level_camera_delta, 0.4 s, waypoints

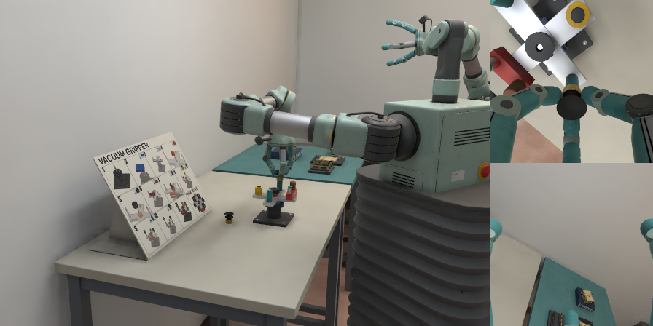R 500 -22 1655, -91 7 41, 40 -12 91, 142, tips 0 -82 147, 71 41 147, -71 41 147. L 120 392 1478, 0 100 -1, -90 1 44, 23, tips 0 20 146, 16 -10 146, -17 -9 146. Base. Camera 538, 0 24 97, 100 -1 0

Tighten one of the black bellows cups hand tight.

R500500500500500500500 L500500500500620500485t500489495i486509492m516509491 B500500500
